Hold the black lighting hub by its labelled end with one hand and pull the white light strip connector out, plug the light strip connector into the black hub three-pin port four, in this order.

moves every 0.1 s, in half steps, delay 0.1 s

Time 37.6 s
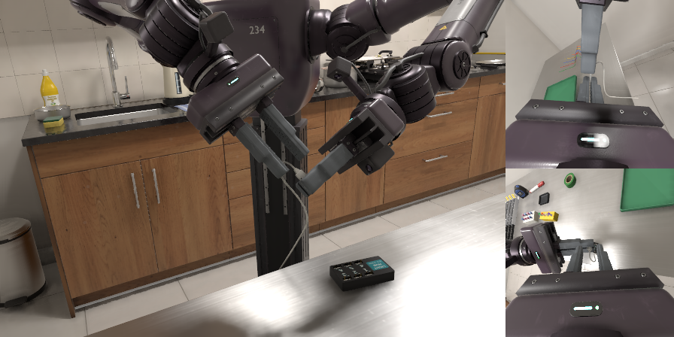C519 R510536360561573469426538445026e431477452 L512543357426538445472557577003e610475440

R502502501
R504506501499498498495
R507508502
R507506502
R506504500
R502504501501500498500
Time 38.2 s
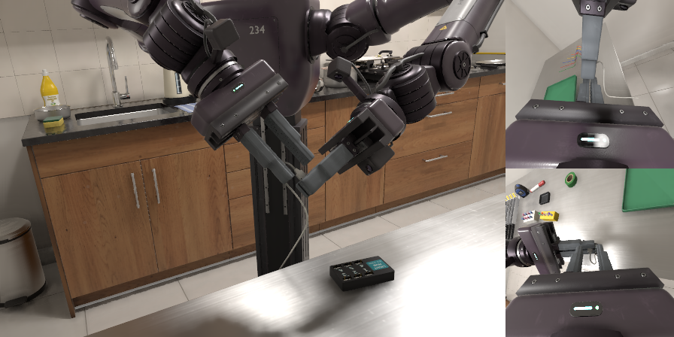C519 R511538359562572469427539444026e432478451 L512543357426538445472557577003e610475440

hold
R499498502
R499496502498500501479
R499498504
R499498504500500500500
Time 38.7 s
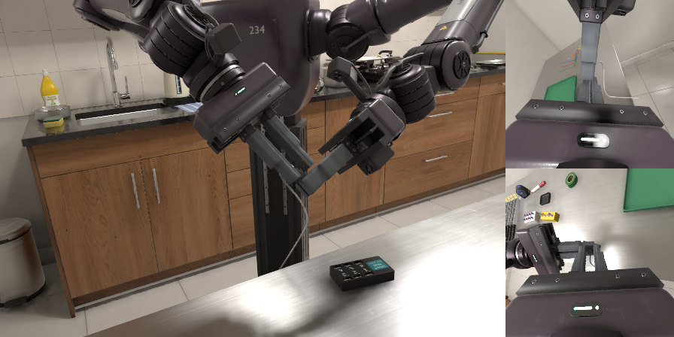C519 R512539359562572470427540444010e432479450 L512543357426538445472557577003e610475440

hold
hold
hold
L499498504500500500513
hold
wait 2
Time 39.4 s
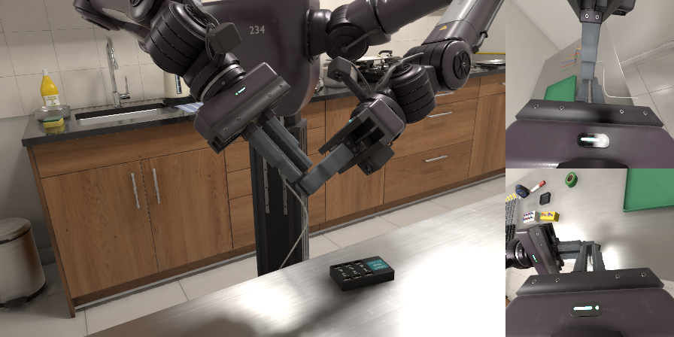C519 R512539359562572470427540444009e432479450 L512543357426538445472557577012e610475440

hold
hold
L506496505
L514492510
L522490518501502502500
L530490522505502503500
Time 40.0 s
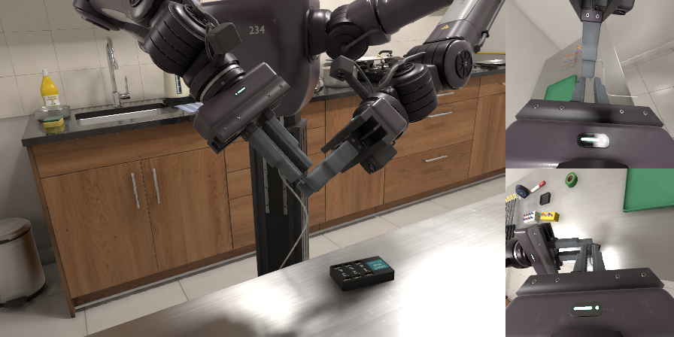C519 R512539359562572470427540444009e432479450 L513543358426538445472557577016e611475441

L536496522511502503503
L539502524519504507500
L542510521526506509512
L548518519531506507500
L550530514533506506513
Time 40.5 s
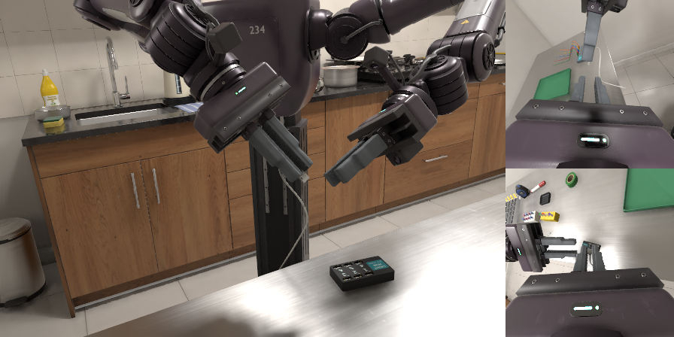C519 R512539359562572470427540444009e432479450 L523543363422541453472544585025e617475450

L547538511534506508500
L542544506533506506511
L532542503528506504500
L523538501524504503511
L517532501520502502500
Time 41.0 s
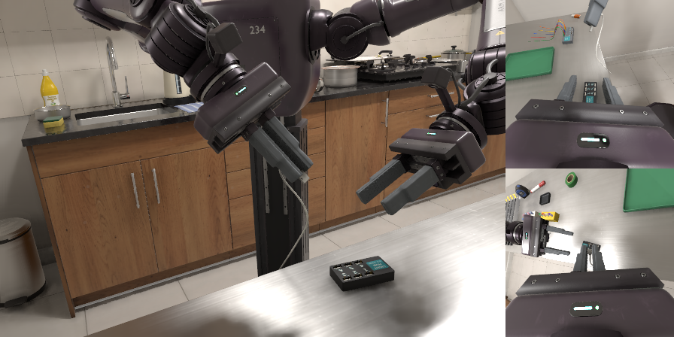C519 R512539359562572470427540444009e432479450 L535554365417548471475514596050e618480449

L511526501515502502500
L506520500511502501500
L502512501506500500500
hold
hold
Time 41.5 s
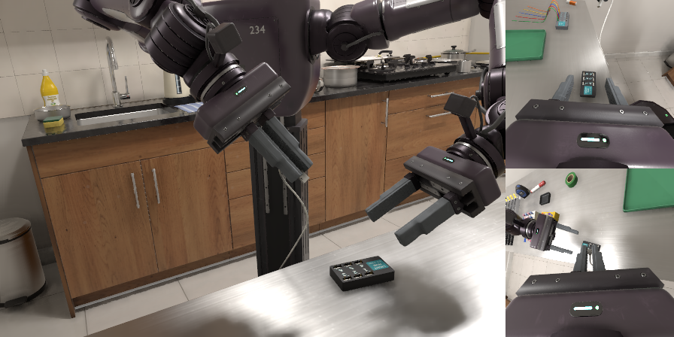C519 R512539359562572470427540444009e432479450 L538561364416550480477500597061e618485445

L499496504500500500500
hold
hold
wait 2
L500496506
L500494508
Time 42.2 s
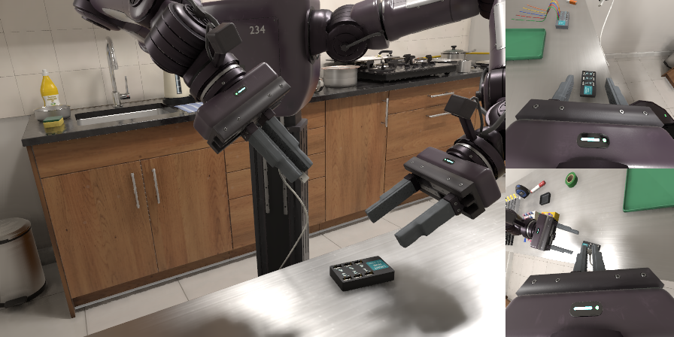C519 R512539359562572470427540444009e432479450 L538561364416550480476500597061e618485445

hold
hold
hold
L499514504500500500494
L499532502
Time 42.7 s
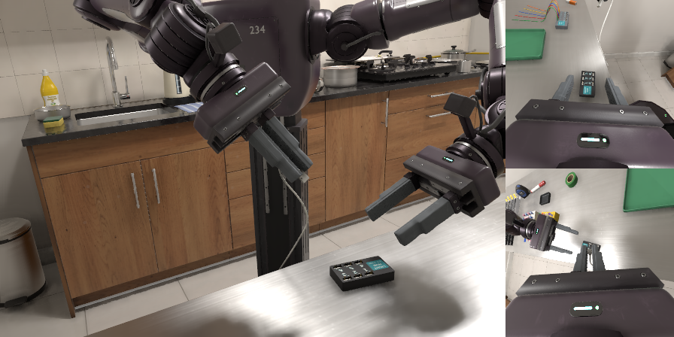C519 R512539359562572470427540444009e432479450 L538561364416550480476500597061e618485446

L496542501
L492544500
L483540499
L479530498
L481516500
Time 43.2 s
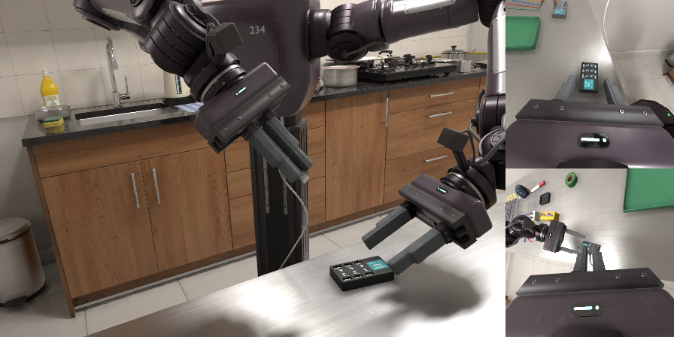C519 R512539359562572470427539444009e432479450 L536572363416550480477500597055e615489439

L487506500
L494500502
hold
hold
L499498504500498500460
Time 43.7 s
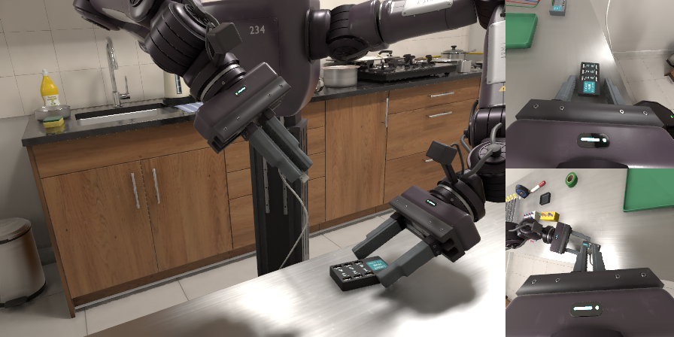C519 R512539359562572470427540444009e432479450 L533575363416550480476500597055e612490436

L499498504500500500460
L499496502500500500460
L499496502
L499496504499500498460
hold
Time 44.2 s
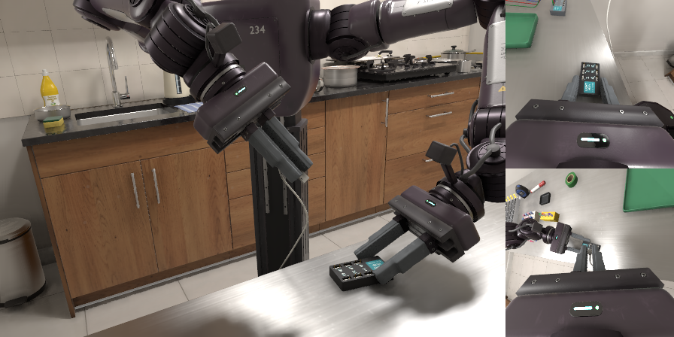C519 R512539359562572470427540444009e432479450 L533575363416550479476500597039e613490436

hold
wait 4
L499486502
L498472501
L496464501494498495500
L494462500491494490500
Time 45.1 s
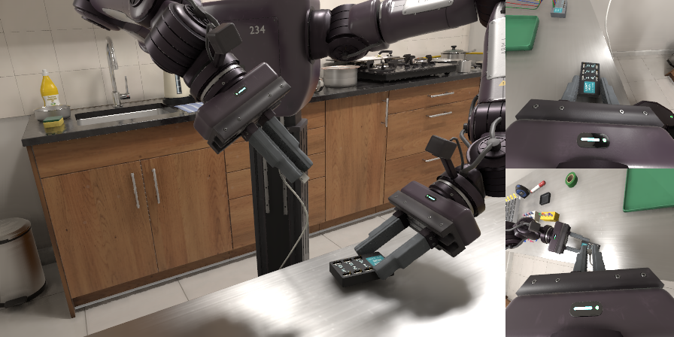C519 R512539359562572470427540444009e432479450 L533572362416550479476500597039e613489437

L490460495487492485500
L487458491484490482500
L483454491483490478500
L480450489482490474500
L480452489481488472500
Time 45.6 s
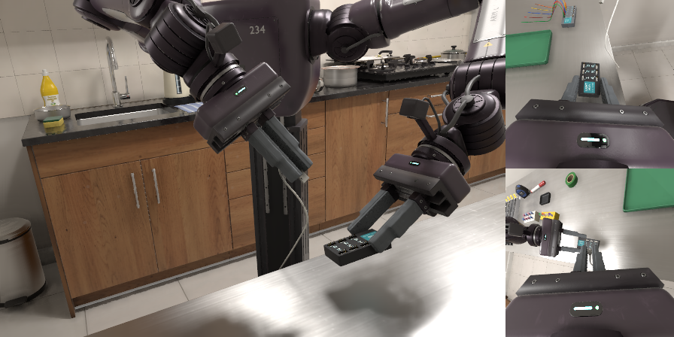C519 R512539359562572470427540444009e432479450 L530562360426558466470516594039e614481442

L478454490481488472500
L477456492481490472500
L477460492481490472500
L477466494484490474500
L478470496485490473500
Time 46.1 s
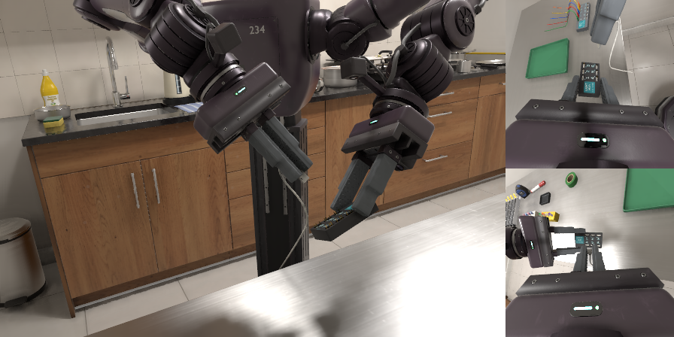C519 R512539359562572470427540444009e432479450 L524550357448568448468541585039e606465442

L483474499488490474500
L486478502489492478500e456470486
L485478505493496485500e479494486
L481478506498498494500e496508487
L485480507e501512489
